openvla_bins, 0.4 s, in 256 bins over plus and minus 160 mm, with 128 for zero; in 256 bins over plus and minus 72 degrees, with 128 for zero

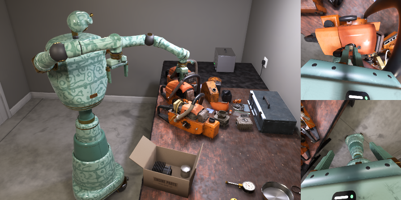R -185 -128 1437, 1 87 49, -69 36 -63, 110. L 235 -144 1887, 2 86 51, 25 49 -84, 13. Camera 1897, -1 -87 -49

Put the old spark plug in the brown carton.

128 128 128 128 128 128 255 127 128 128 129 201 171 31
